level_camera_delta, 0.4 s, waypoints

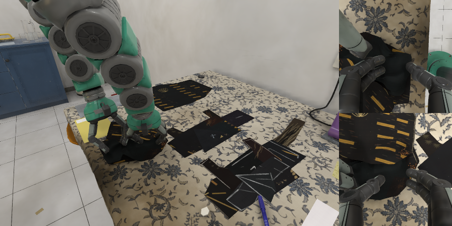R -72 383 473, 2 93 38, 99 -7 12, 39, tips 0 -29 146, 12 28 147, -12 28 147. L -178 381 448, 27 93 -27, -82 7 -57, 39, tips 0 28 145, 12 -27 147, -12 -27 147. Camera 1180, -1 52 86, 100 1 0

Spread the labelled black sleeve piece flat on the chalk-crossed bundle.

R497512505500500499499i500500500m500500500 L504513496500500500499t500500500i500500500m500500500
